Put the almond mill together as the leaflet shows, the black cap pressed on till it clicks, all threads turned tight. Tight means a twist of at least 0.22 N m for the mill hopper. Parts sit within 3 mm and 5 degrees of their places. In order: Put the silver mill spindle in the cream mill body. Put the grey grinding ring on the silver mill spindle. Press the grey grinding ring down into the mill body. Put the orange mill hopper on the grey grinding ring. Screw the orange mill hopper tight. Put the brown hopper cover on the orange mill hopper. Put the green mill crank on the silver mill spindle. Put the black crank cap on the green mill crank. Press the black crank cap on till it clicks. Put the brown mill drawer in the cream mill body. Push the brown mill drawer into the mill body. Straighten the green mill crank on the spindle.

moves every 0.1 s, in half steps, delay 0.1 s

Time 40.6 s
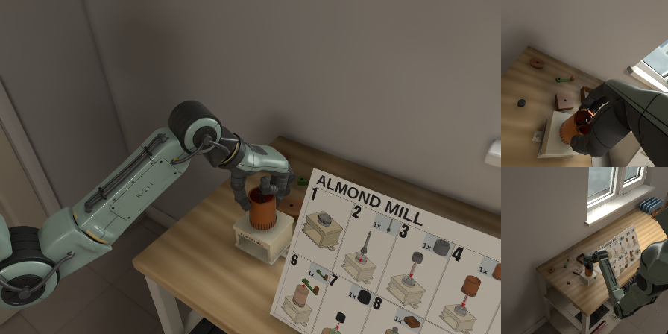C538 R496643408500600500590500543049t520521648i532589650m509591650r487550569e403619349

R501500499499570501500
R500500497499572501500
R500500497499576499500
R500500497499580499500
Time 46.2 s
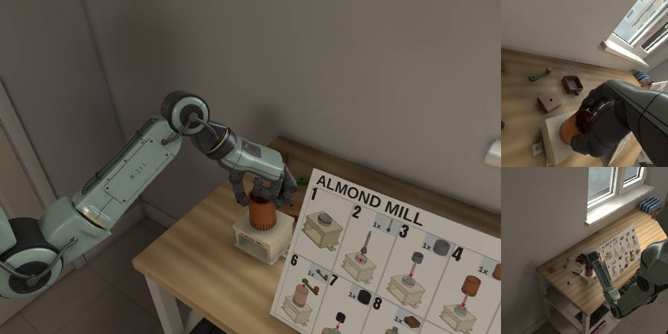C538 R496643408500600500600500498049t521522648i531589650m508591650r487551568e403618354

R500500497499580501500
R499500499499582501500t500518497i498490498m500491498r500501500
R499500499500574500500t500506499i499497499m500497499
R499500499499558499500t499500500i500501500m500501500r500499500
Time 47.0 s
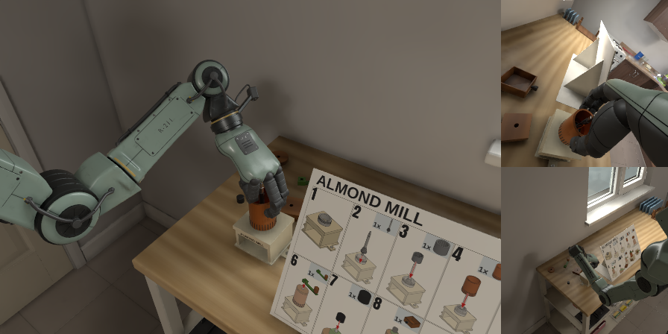C538 R496643407500600500562499421054t521519649i532591650m508592650r487550568e415609371

R499500499500430500500t500497500i500503500m500503500
R500500500500418500500m500502500
R500500500500416500500t499499500i500502500r500499504
R500498500501422499500r500499506
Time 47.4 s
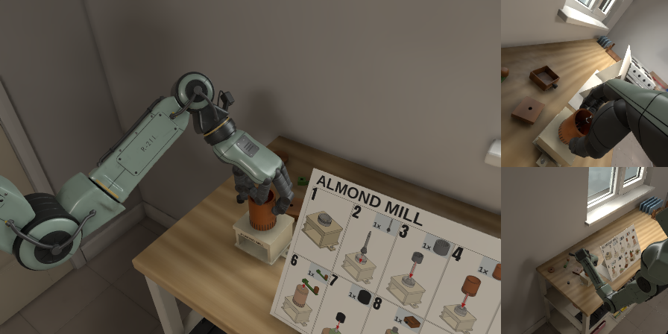C538 R496643407500600499591500459059t522516649i532594650m508595650r487550568e407615361

R500498503503424500500t498501500i499501500r500499507
R500498503503426500500i499500500r500499507
R500498500501428499500r500499505
R500500500501428499500r500500504
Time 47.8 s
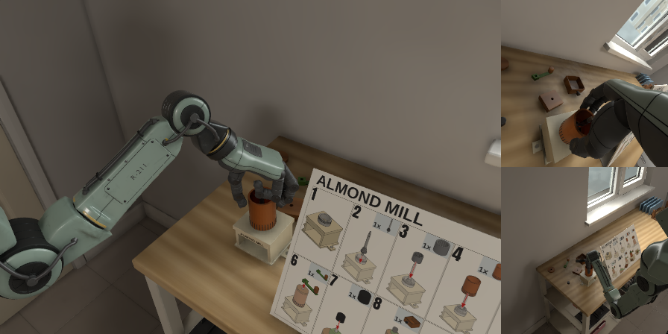C538 R496643408499600499599501516059t520517649i531595650m508595650r487549576e403618352

R500500500503430500500r500500502
R501498501503430500500
R501498501501428499500
R500498500500428500500
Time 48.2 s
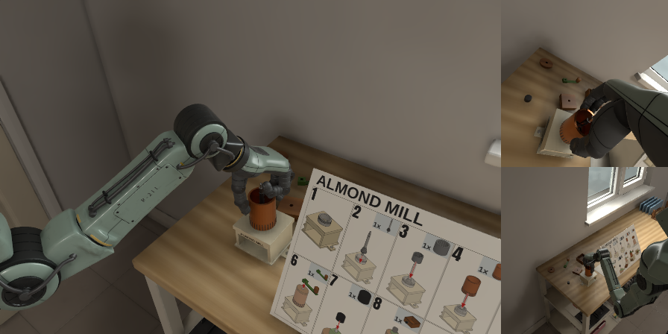C538 R496643408500600499577501564059t520517649i531595650m508595650r487548580e405618348

R500498500501428501500
R500498500501424501500
R500500500501420501500
R501500501501418501500
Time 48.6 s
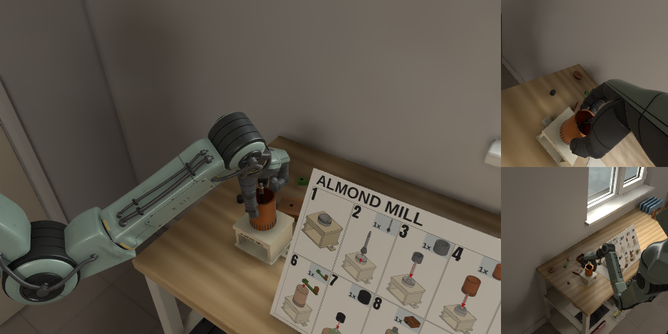C538 R496643408501600499531501595059t520517649i531595650m508595650r487548580e415615348

R500498500501414501500
R501498499500416500500t500503500i500498500m500498500
R500498500499426501500t500505500i500495500m500495500
R499498501500444503500t500505500i500495500
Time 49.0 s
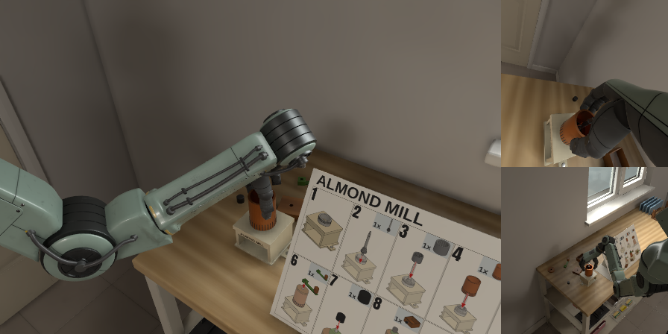C538 R496643407501600500468500595058t520518649i531595650m508595650r487548580e431606352

R500496500501472501500t500499500i500495500m500495500
R500498500500492500500t499499500i500495500m500501500
Rt499503500i500499500m500499500
Rt500513498i500496499m500495498r500500498
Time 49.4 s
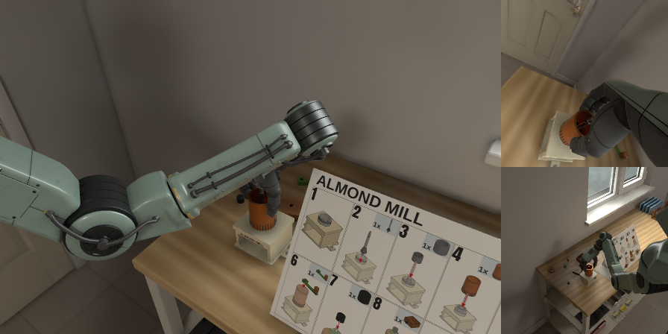C538 R496643408500600500444500583053t520518649i531590650m508591650r487548580e437601356

Rt501522496i499492498m500490497r500500496
Rt502524495i499490498m500489497
R499498501500508500500t502523496i499490498r500500496
R499498501500530500500t502523496i499488498m499488497r500500497
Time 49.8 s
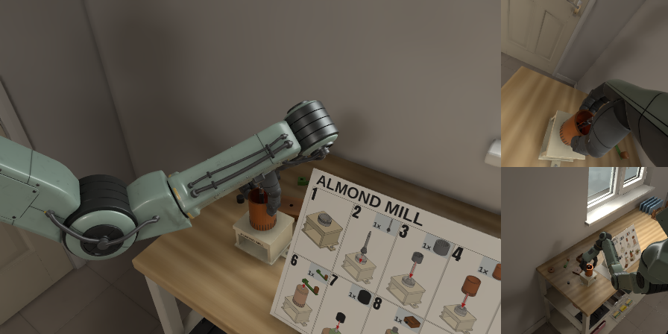C538 R496643407500600500444500583050t520521648i531589650m508591649r487549576e438600356

R500500503500554500500r500500497
R499500501500574500500r500501497
R500500500500584500500
R500500500500584500500t502524495i498489498r500501497
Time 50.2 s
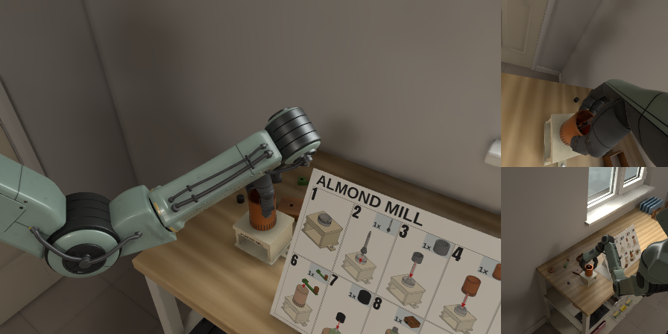C538 R496643408500600500479500598049t520521649i531588650m508590649r487549572e429607352

R500500500500582497500
R500500500500580497500r500501497
R500500500500576500500
R500500500500572500500
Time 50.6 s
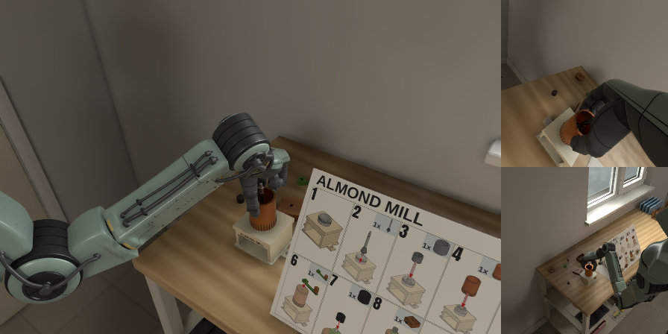C538 R496643408500600500541500591049t520521649i531589650m508590649r487550569e413616348

R501500499499570499500r500501499
R500500497499570499500
R499500499500570500500
R499500499500570500500
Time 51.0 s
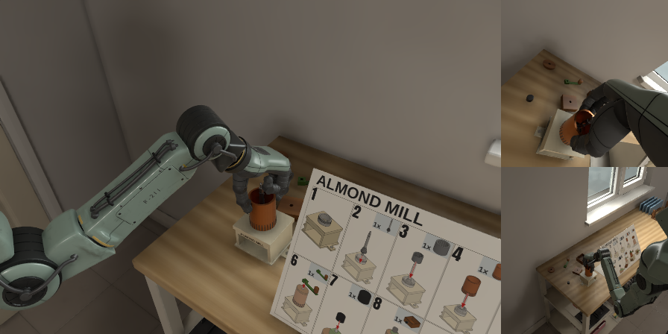C538 R496643408500600500582500557049t521521649i531589650m508590649r487551567e404618348

R500500497500570500500
R500500497499570501500t500523496
R499500499499572501500
R499500499497574500500
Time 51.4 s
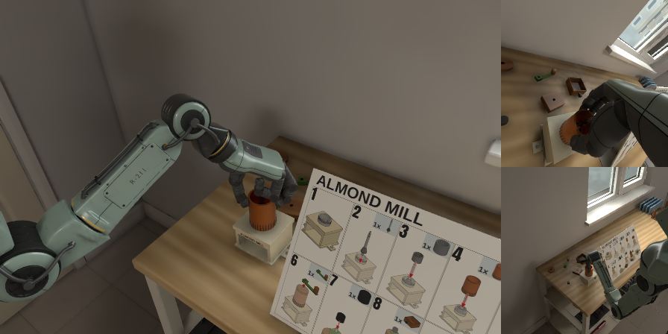C538 R496643408500600501600500507049t522521649i531589650m508590650r487551567e403618353

R500500497499578501500
R500500497500582500500
R497500497500580500500t499513498i499493499m500494499
R497500497499570501500t500501500i500499500m500499500
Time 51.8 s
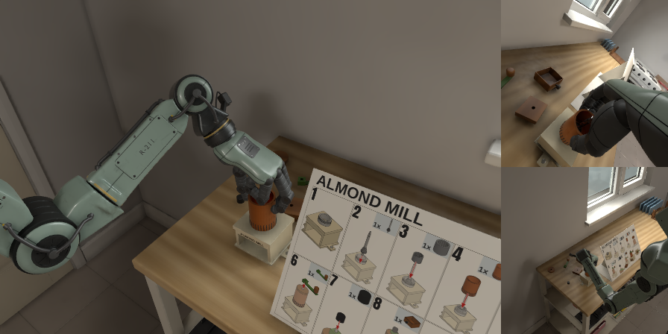C538 R496643408500600501586500449049t521521649i531589650m508590649r487551567e408614363

R497500497499550501500t500499500i500501500m500501500
R497500497499524501500
R499500499499494501500i500501500m500501500
R500500500500464500500t499500500i500501500m500502500
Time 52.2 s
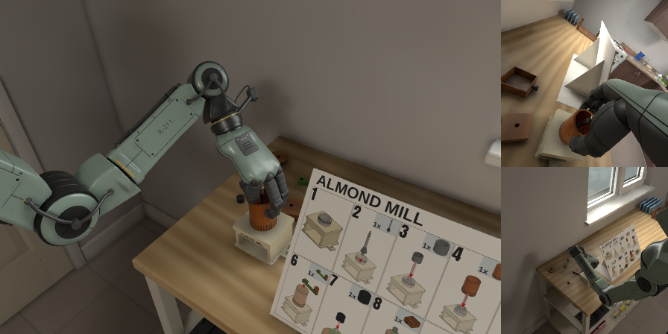C538 R496643407500600500561500421053t522519649i531591650m508591650r487551567e414609371

R500500500500442500500t499497500i500504500m500504500
R500498500500426500500
R500498500500418500500
R499500501501418499500r500498505
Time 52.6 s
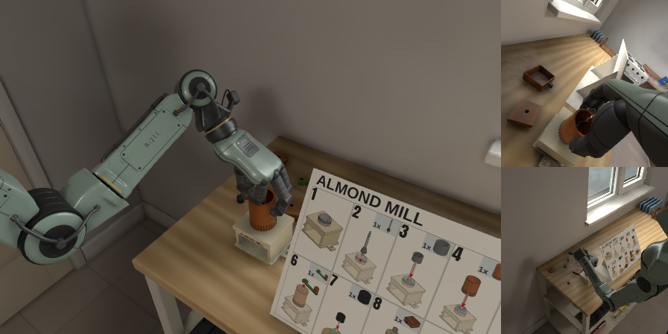C538 R496643407500600499587500450059t521517649i531594650m508595650r487551567e408614363

R501500501501422499500t499500500r500497507
R501498501503426500500t499501500r500498509
R500498500503428500500t499501500r500499507
R500500500501428499500r500500505
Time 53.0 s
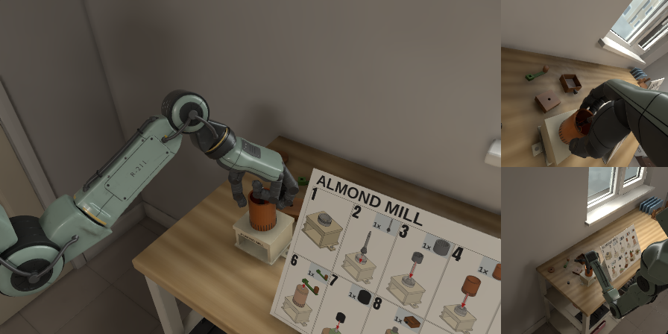C538 R496643408500600499600500508060t520516649i531595650m508595650r487549574e403618353

R500500500501430499500
R501498501503430500500
R500498503501430501500r500500501
R500498500500428500500
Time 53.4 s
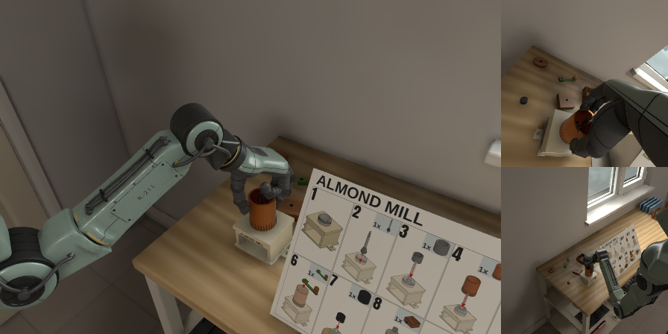C538 R496644408500600499582500558059t520517649i531595650m508595650r487549579e404619348

R500500500501428501500
R500498500501426501500
R500498500501424501500
R501500501501420501500
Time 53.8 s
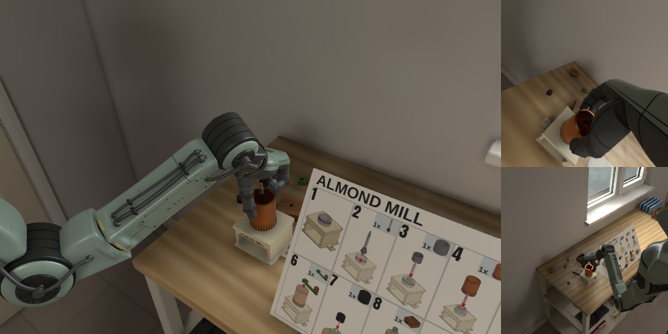C538 R496643408501600499539501592059t520517649i531595650m508595650r487548580e413615348

R501500501501416501500
R500498500500412503500i500499500
R500498500499420501500t499504500i500496500m500496500
R500498500500432500500t499505500i500495500m500495500
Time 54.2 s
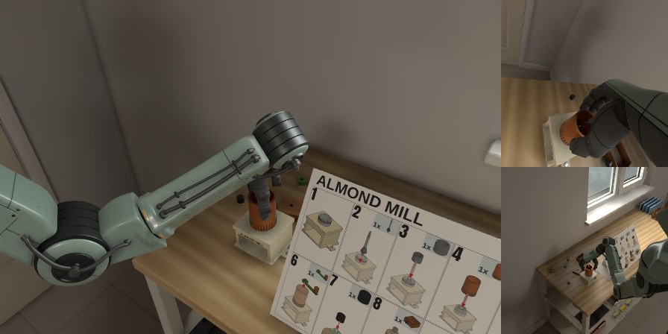C538 R496644408500600500476500597059t520517649i531595650m508595650r487548580e429607352

R499498499501454501500t500505500i500495500
Rt500499500i500495500m500495500
R500498503499512501500t500501500i500499500m501500500
R500498503497540500500t500510498i499496499m500496499r500500498
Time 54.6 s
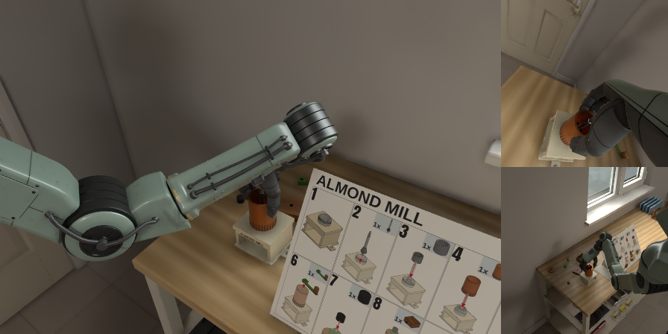C538 R496644407500600501444500583053t520518649i531590650m508591650r487548580e437601355

R500500500499564499500t501521497i499493499m500493498r500500496
R499500499500580500500t502526495i499490498m500490497
R499500499501586499500m500490497r500500496
R499500501501584499500t503524495i499488498m500488497r500500497
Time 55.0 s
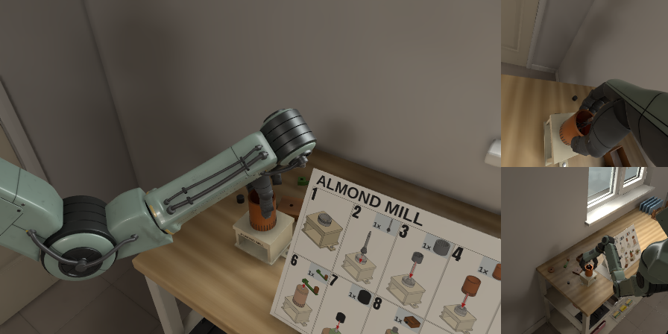C538 R496644408500600499485501599050t519521649i531589650m508591650r487549576e427608351

R499498501500582500500m499487497r500500497
R500498500500578500500i498488498r500501497
R500500500500574497500
R500498500500574497500r500501497
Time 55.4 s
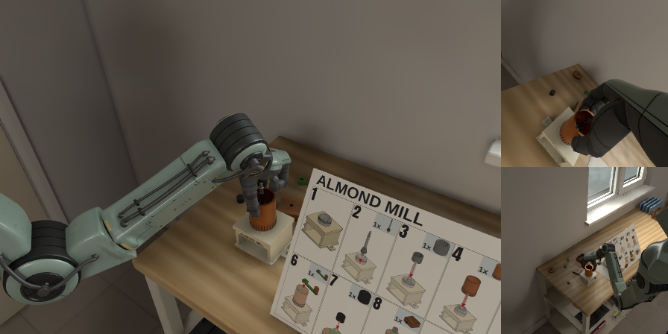C538 R496644408499600500545500589049t519521648i531589650m508590650r487549572e412616348

R500498500500572500500
R500498500500570500500r500501497
R500498500499570499500
R499498499499570499500
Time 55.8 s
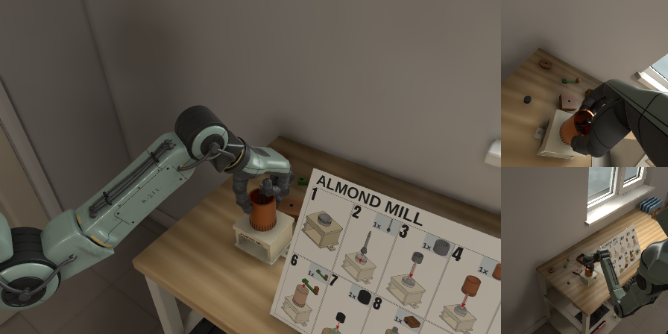C538 R496644408499600501585500552049t520521649i531589650m507590650r487550569e404619348

R499498499499570499500r500501499
R500498500499572501500
R500498500499574501500
R499500499499576499500
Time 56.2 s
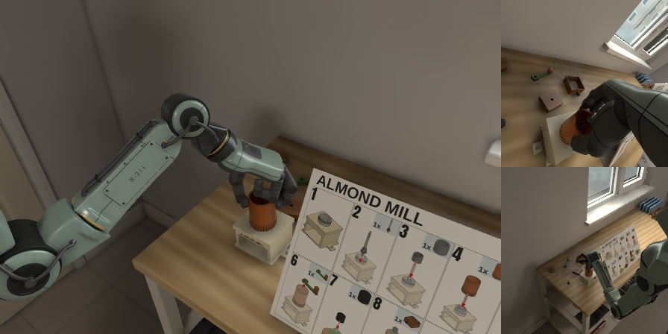C538 R496644408500600500600500501049t520521648i531589650m507590650r487551568e403618354

R499500499500580500500
R500498497499584501500t507523496
R499498496499576501500
R499498499499566501500t511523496
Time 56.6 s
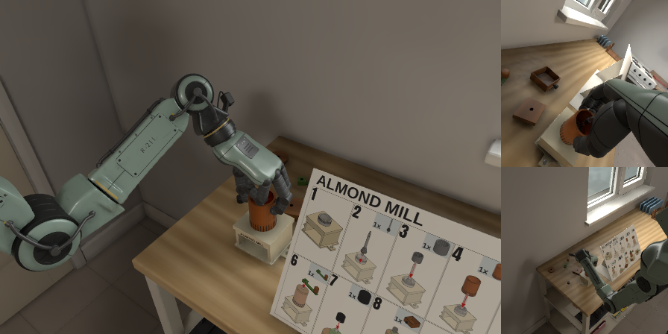C538 R496644408501600500583500444049t514522648i532589650m508590650r487551567e409613364

R499498499499542501500
R501498501500518500500t516523496i497487497m500490497
hold
Rt518524496i497486497
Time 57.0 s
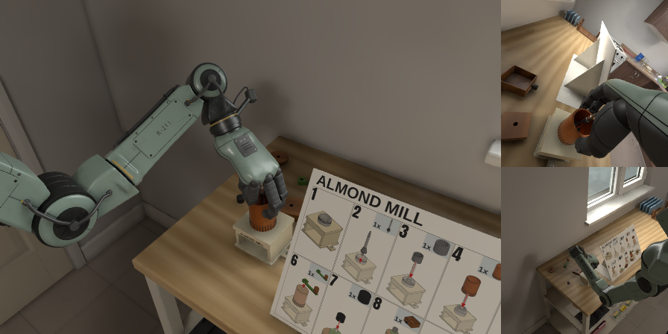C538 R496644407501600499562499421047t511522648i532589650m508587649r487551567e414609370

Rt513521497i497488498m500492498
Rt507508499i499495499m500497499
Rt500499500i500501500m499500500
Rm500501500
Ri500501500
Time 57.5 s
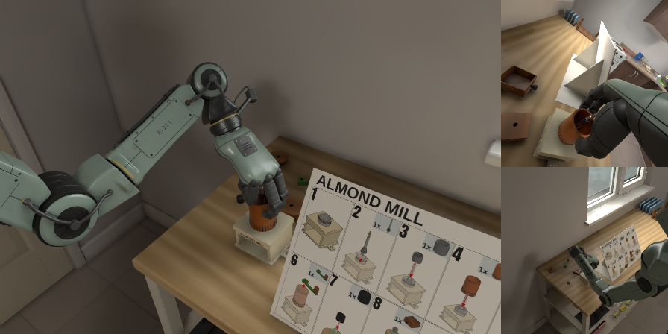C538 R496644407501600499561499421050t510521648i533591650m507589650r487551567e414609370

Rt501500500m500501500
Rt501498500i500502500m500502500
Rt503494500i499506500m500506500r500499502
R501500501t507491501i499508500m501510500r500499506
Rt507495501i499505500m501507500r500497508
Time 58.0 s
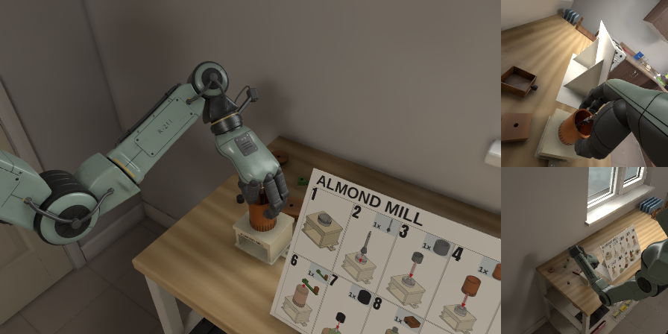C538 R496644407500600500561499421056t512518648i532594650m507592650r487551568e414609371

Ri499502500r500498508
Rt502501500r500499506
Rt501501500
Rr500500502
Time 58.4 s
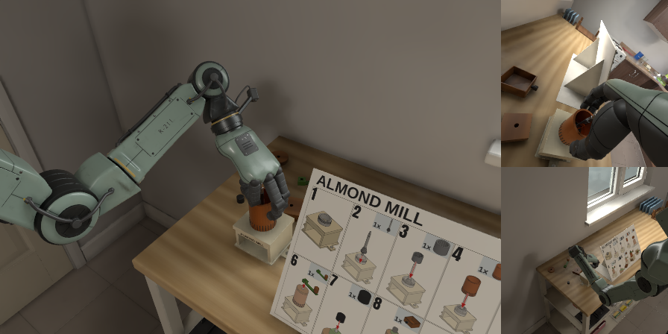C538 R496644407500600500561499421067t518513649i531599650m508599650r487548577e415609371

hold
Rt501500500
hold
R500500500500498500500t501501500i500499500m500499500
R501500501500486500500i499500500m499500500
R503500503500472500500t500506500i500497500m500497500
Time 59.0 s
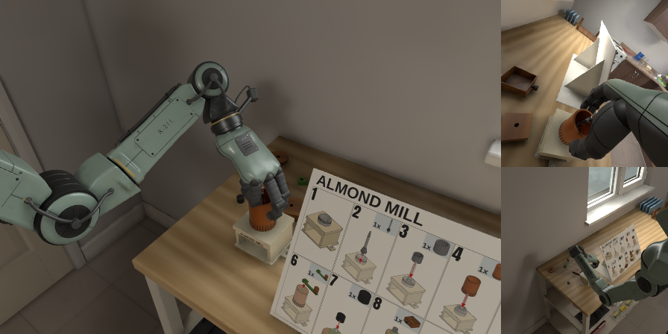C538 R496644408500600500563499422066t519514649i531598650m508599650r487548579e414609371

R501500501500454500500t500501500i500499500m500499500
R500498500500436500500t500503500i500496500m500496500
R500500500500428500500t500504500i500495500m500495500
R499500501501428499500i500495500m500495500
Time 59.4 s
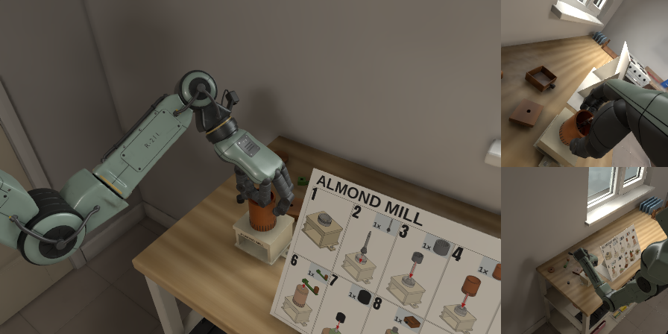C538 R497644408500600499588500452060t520517649i531595650m508596650r487548579e409613364

R500500500501452499500t500504500i500495500m500495500
Rt499499500i500495500m500495500
Ri500495500m500499500
R500500500t500507499i500498499m500498499
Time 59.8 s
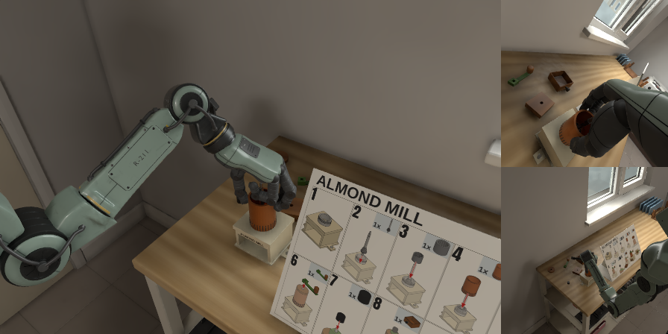C538 R497644408501600500598499479053t520518649i531590650m508590650r487548579e405616358

R500500500500516500500t501517498i499495499m500494498r500500497
R500500500500538500500t502525495i499491498m500490497r500500496
R500500500500560500500t502524496
R500498500500574500500t503524495i499488498m499488497r500500497
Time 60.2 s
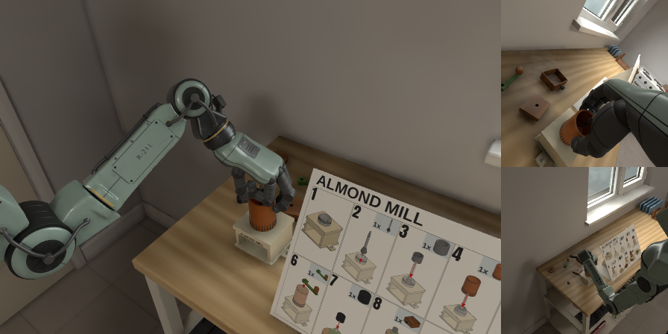C538 R496644408501600500592500460050t517521648i531589650m509591649r487548576e406615360

R500498497500570500500t507523496r500500497
R500498500500558500500t511523496m499487497r500500497
R499498499499538501500t514523496i497490498r500501497
R499498499t517523496r500501497
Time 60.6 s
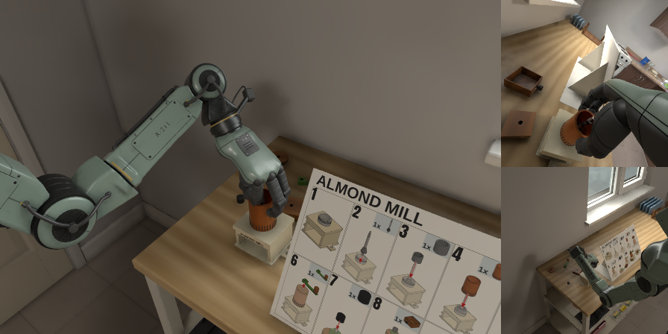C538 R497644408501600500564499423048t510522647i533588650m508591650r487549573e413610370

hold
Rt518524496i497488498r500501497
Rt513520497i497490498m499490497
Rt506508499i499496499m500496499r500500499
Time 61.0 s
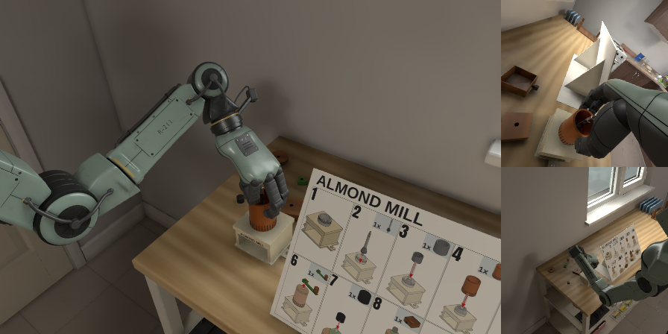C538 R496644407500600499562499422048t512522648i532589650m508589650r487550569e414609371

Rt499500500i501500500m500501500r500499502
Rt500499500i500501500
Rm500501500
Rt501500500i500501500m500501500
Rt501498500i500502500m500502500
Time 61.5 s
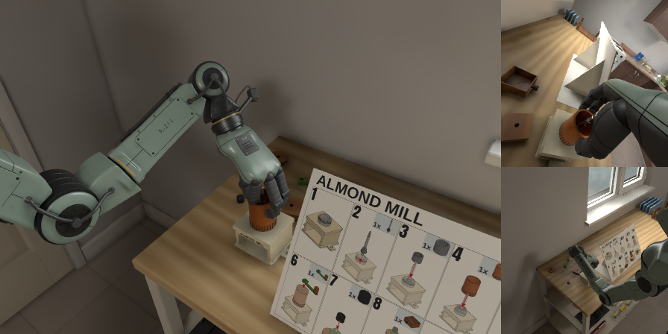C538 R496644408500600499561499421052t510519648i532590650m508591650r487549570e415608371

Rt503494500i500507500m500506500r500500502
Rt507492501i499508500m501508500r500499505
Rt506495501m501506500r500499507
Rt505499501i499502500m500502500r500500506
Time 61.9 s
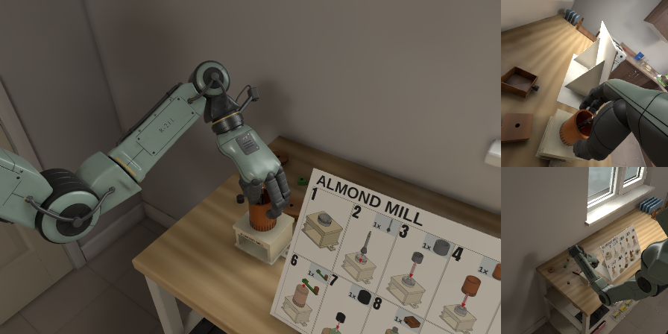C538 R497644408500600499561499421063t514514648i532597650m508597650r487549573e415608371

Rr500500504
hold
hold
R500478500500494500500
